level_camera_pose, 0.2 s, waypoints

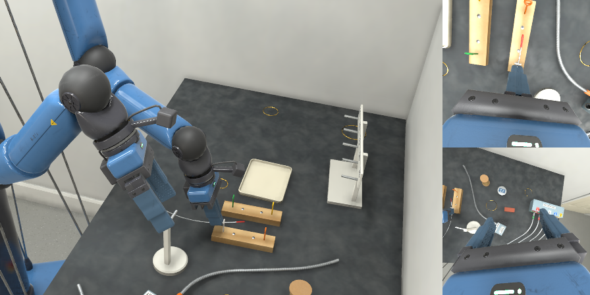R -62 631 650, 53 82 -22, 4 -29 -96, 94. L 32 949 940, 30 95 -7, -23 0 -97, 0. Base. Camera 1006, 3 61 79, 100 -5 0
R485658412553582478504471404094 L508737485530595493477500403000 B500500500

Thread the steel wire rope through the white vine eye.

L508737485530595493477500403030
